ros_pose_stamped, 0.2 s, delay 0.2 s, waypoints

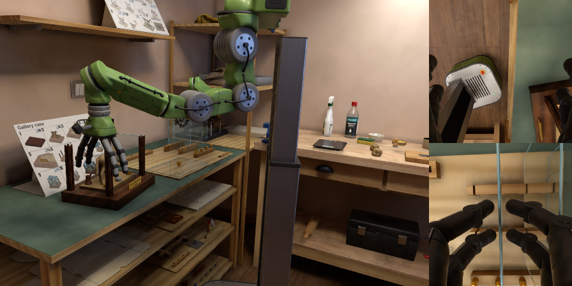R 422 -597 991, 35 -12 -93, -39 -92 -3, 11, tips 18 -14 147, 18 13 146, -18 14 147, -18 -13 147. L 440 449 1046, 0 0 -100, 92 -39 0, 126, tips 18 74 147, 18 -74 147, -18 -74 147, -18 74 147. Base. Camera 20 1378 1356, 10 -97 -23, -99 -11 4
right_pose: {position: {x: 0.4221, y: -0.5968, z: 0.9908}, orientation: {x: 0.962, y: -0.197, z: 0.188, w: 0.024}}
right_gripper: {position: 0.0111}
right_thumb: {thumb_x: 0.0182, thumb_y: -0.0136, thumb_z: 0.1469}
right_index: {index_x: 0.0184, index_y: 0.0135, index_z: 0.1464}
right_middle: {middle_x: -0.0184, middle_y: 0.0136, middle_z: 0.1466}
right_ring: {ring_x: -0.0184, ring_y: -0.0130, ring_z: 0.1469}
left_pose: {position: {x: 0.4395, y: 0.4486, z: 1.0460}, orientation: {x: -0.835, y: -0.551, z: 0.002, w: 0.000}}
left_gripper: {position: 0.1261}
left_thumb: {thumb_x: 0.0184, thumb_y: 0.0740, thumb_z: 0.1466}
left_index: {index_x: 0.0184, index_y: -0.0741, index_z: 0.1465}
left_middle: {middle_x: -0.0184, middle_y: -0.0741, middle_z: 0.1465}
left_ring: {ring_x: -0.0184, ring_y: 0.0741, ring_z: 0.1465}
base: {forward: 0.0000, left: 0.0000, turn_left: 0.000}

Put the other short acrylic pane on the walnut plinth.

right_pose: {position: {x: 0.4220, y: -0.5968, z: 0.9908}, orientation: {x: 0.962, y: -0.197, z: 0.188, w: 0.024}}
right_gripper: {position: 0.0000}
right_thumb: {thumb_x: 0.0182, thumb_y: -0.0055, thumb_z: 0.1470}
right_index: {index_x: 0.0184, index_y: 0.0076, index_z: 0.1464}
right_middle: {middle_x: -0.0184, middle_y: 0.0069, middle_z: 0.1467}
right_ring: {ring_x: -0.0184, ring_y: -0.0053, ring_z: 0.1470}
left_pose: {position: {x: 0.4394, y: 0.4490, z: 1.0458}, orientation: {x: -0.836, y: -0.548, z: 0.002, w: 0.000}}
base: {forward: 0.0001, left: 0.0001, turn_left: 0.000}
